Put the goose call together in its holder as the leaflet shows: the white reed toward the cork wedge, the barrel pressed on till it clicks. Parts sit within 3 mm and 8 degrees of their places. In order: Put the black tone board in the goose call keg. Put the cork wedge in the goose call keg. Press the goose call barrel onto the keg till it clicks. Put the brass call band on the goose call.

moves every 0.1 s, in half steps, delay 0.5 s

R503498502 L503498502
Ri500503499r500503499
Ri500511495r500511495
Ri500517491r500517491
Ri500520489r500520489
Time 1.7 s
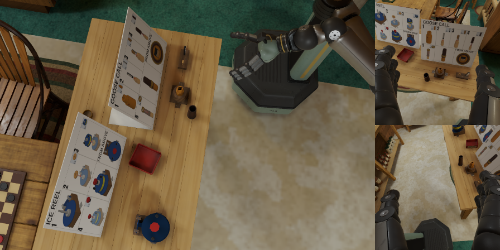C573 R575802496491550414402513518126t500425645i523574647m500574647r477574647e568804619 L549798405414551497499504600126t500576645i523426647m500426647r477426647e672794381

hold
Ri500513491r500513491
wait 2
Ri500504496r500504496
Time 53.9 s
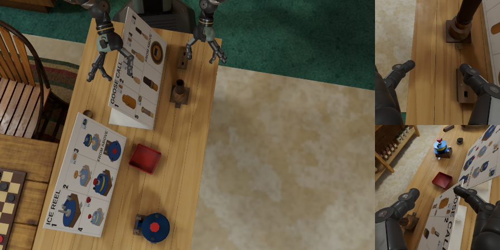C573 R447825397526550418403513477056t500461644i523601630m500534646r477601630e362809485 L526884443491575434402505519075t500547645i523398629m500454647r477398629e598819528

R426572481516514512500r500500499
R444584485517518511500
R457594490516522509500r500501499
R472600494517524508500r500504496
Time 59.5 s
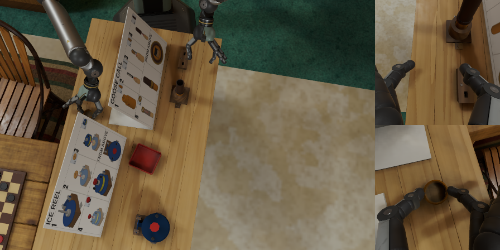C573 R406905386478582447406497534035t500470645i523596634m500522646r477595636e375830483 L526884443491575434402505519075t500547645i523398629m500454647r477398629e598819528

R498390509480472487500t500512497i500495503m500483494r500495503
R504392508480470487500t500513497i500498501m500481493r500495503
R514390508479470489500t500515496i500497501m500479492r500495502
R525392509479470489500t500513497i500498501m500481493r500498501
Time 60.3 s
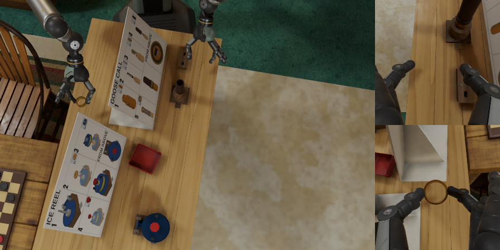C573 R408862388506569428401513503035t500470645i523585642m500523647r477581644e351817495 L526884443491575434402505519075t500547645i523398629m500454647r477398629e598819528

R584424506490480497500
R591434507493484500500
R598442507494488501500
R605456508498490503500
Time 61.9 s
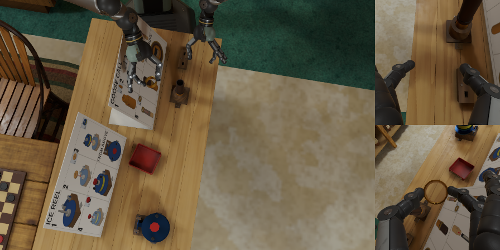C573 R478836397531567433407506463036t500470645i523578645m500523647r477577645e387804474 L526884443491575434402505519075t500547645i523398629m500454647r477398629e598819528

R560546536506502505500
R555532537503502502500
R539514528
R521506516500500500500
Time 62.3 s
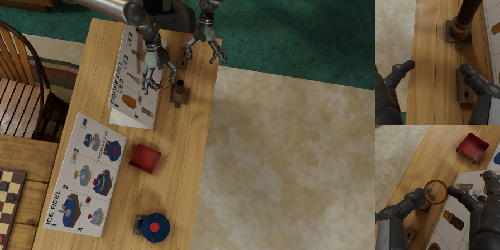C573 R490856403521579442407499464036t500470645i523578645m500523647r477577646e404807471 L526884443491575434402505519075t500547645i523398629m500454647r477398629e598819528

R507500508
hold
hold
hold
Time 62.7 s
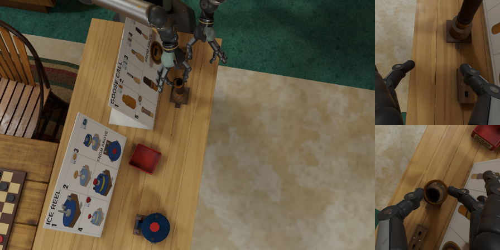C573 R503866409517582445406497466036t500470645i523578645m500523647r477577646e419808472 L526884443491575434402505519075t500547645i523398629m500454647r477398629e598819528

hold
hold
R496496502
hold
hold
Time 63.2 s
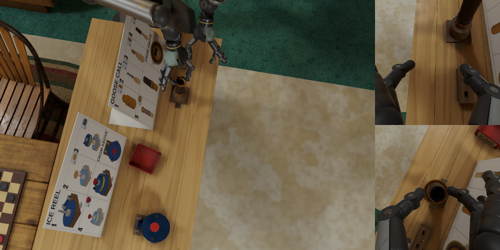C573 R505867411517582445406497466036t500470645i523578645m500523647r477577646e422808473 L526884443491575434402505519075t500547645i523398629m500454647r477398629e598819528

hold
R494504505502500501500
R491510506500500503500
R492514504
R496514502
R499516502
R498520503
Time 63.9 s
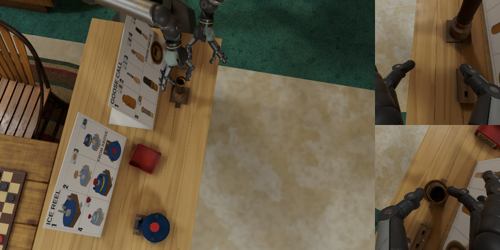C573 R505866411517582445406497466036t500470645i523578645m500523647r477577646e422808472 L526884443491575434402505519075t500547645i523398629m500454647r477398629e598819528

R498528503
R496534502
R496538502
R497538500
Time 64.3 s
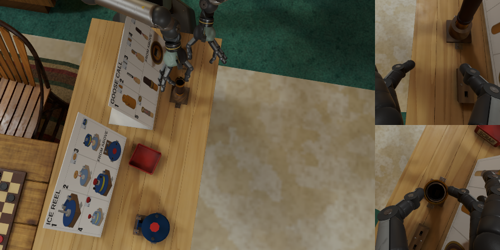C573 R504870411516582445406496466036t500470645i523578645m500523647r477577646e421810473 L526884443491575434402505519075t500547645i523398629m500454647r477398629e598819528

R498538503
R498534503
R498528503
R498524503
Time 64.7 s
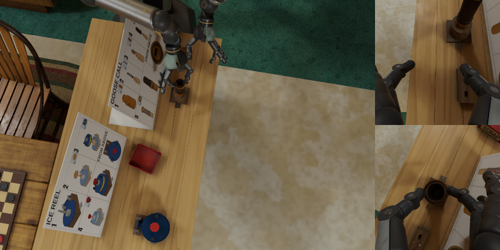C573 R504876411516582445406495465036t500470645i523578645m500523647r477577646e421813473 L526884443491575434402505519075t500547645i523398629m500454647r477398629e598819528

R497514500
R499510502
R498506503
R498504503
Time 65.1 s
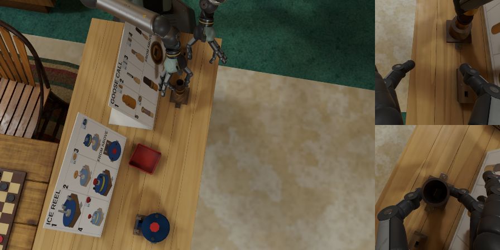C573 R504884411516582445406496466036t500470645i523578645m500523647r477577646e421817474 L526884443491575434402505519075t500547645i523398629m500454647r477398629e598819528

hold
hold
Rt500505499m500491497
Rt500502499m500497499
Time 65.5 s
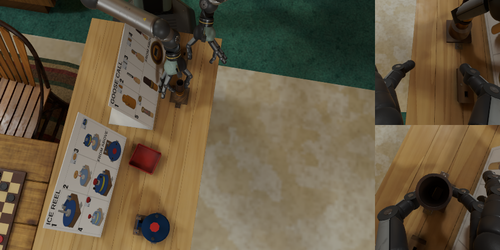C573 R504889411516582445406496466035t500470645i523578645m500523647r477577646e421819474 L526884443491575434402505519075t500547645i523398629m500454647r477398629e598819528

R498498503t500499500m500501500
hold
Rt500499500
Rt500499500m500501500
Rt500497500m500503500
Rt500492500i500508496m500509500r500508496
Rt500490500i500514492m500512500r500514492
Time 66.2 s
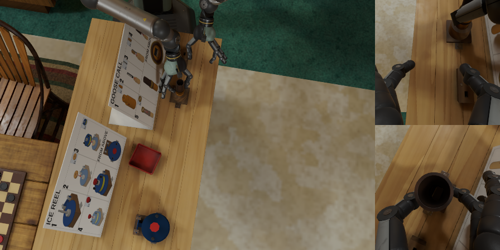C573 R504889411516582445406496466037t500469645i523578645m500524647r477577646e421819474 L526884443491575434402505519075t500547645i523398629m500454647r477398629e598819528

R495494506t500488500i500514492m500513500r500517490
R492488517t500488500i500513491m500512500r500513491
R488480531t500488500i500512491m500512500r500512492
R483474548t500488500i500510492m500512500r500509493
R480468563t500492500r500507495
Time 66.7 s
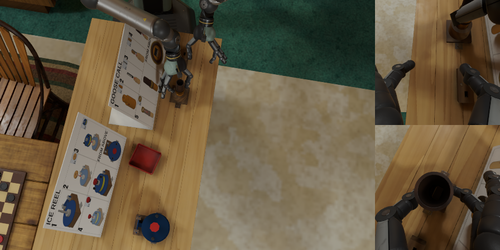C573 R504889411516582445406496466047t500465645i523581644m500530647r477580644e421819474 L526884443491575434402505519075t500547645i523398629m500454647r477398629e598819528

R478464571t500496500i500504497
R478464574t500500499r500503497e483466492
R479472567t500501500e492444491
R483480552e493452492
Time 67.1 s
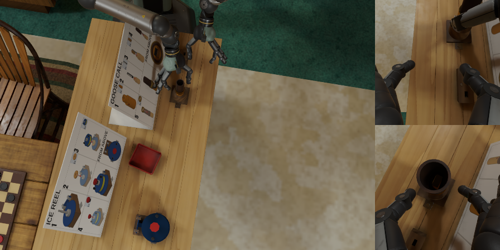C573 R502887416516582445406496466074t500452645i523597634m500544647r477598633e419819474 L526884443491575434402505519075t500547645i523398629m500454647r477398629e598819528

R488488536r500503497e498466496
R491494518e501480498
R496496509
hold
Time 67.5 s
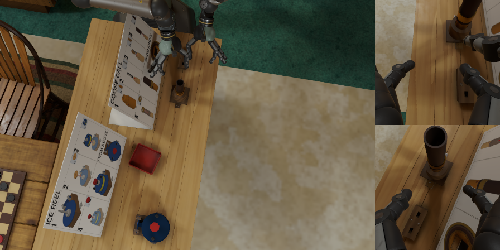C573 R498880431517582445406496465085t500447645i523603629m500551647r477601631e413816472 L526884443491575434402505519075t500547645i523398629m500454647r477398629e598819528

hold
hold
hold
hold
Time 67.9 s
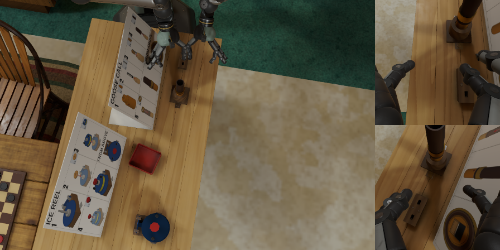C573 R496878437516582445406496466085t500448645i523603629m500551647r477600631e412808471 L526884443491575434402505519075t500547645i523398629m500454647r477398629e598819528

hold
hold
hold
hold
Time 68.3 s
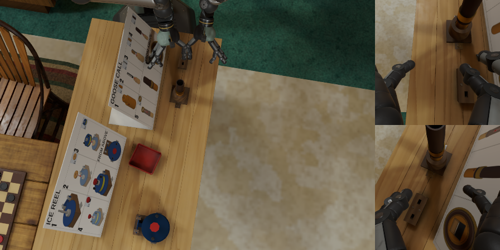C573 R496878437516582446406496466085t500448645i523603629m500551647r477600631e412807472 L526884443491575434402505519075t500547645i523398629m500454647r477398629e598819528

hold
hold
hold
hold
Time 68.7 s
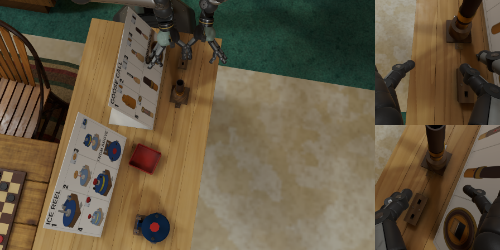C573 R496878437516582446406496466085t500448645i523603629m500551647r477600631e412807472 L526884443491575434402505519075t500547645i523398629m500454647r477398629e598819528

done
